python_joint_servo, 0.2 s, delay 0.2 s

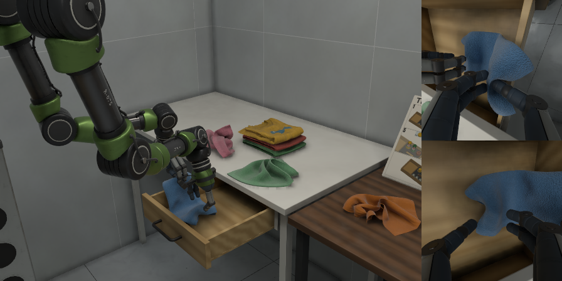R joints -26 12 70 -20 -89 -60, 505 -17 743, 8 32 -94, 0 95 33, 45, tips 0 -32 145, 12 31 147, -12 30 147. L joints -11 5 85 -14 -89 -76, 505 107 780, 8 -44 -90, 0 90 -44, 3, tips 0 8 142, 12 -13 146, -12 -12 146. Torso joints 678. Base. Camera -199 -1039 1479, 55 74 -38, 79 -61 -5
right.servo_j([-0.455, 0.215, 1.221, -0.357, -1.547, -1.043])
right.gripper.move(0.045)
right.move_thumb(0.000, -0.032, 0.145)
right.move_index(0.012, 0.031, 0.147)
right.move_middle(-0.012, 0.030, 0.147)
left.servo_j([-0.196, 0.090, 1.480, -0.252, -1.559, -1.332])
left.gripper.move(0.003)
left.move_thumb(0.000, 0.008, 0.142)
left.move_index(0.012, -0.013, 0.146)
left.move_middle(-0.012, -0.012, 0.146)
torso.move(0.678)
base.move(0.000, 0.000, 0.000)

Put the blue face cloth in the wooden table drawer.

right.servo_j([-0.373, 0.149, 1.400, -0.349, -1.620, -1.159])
right.gripper.move(0.037)
right.move_thumb(0.000, -0.028, 0.146)
right.move_index(0.012, 0.027, 0.147)
right.move_middle(-0.012, 0.028, 0.147)
left.gripper.move(0.000)
left.move_thumb(0.000, -0.007, 0.134)
left.move_index(0.012, 0.005, 0.138)
left.move_middle(-0.012, 0.004, 0.139)
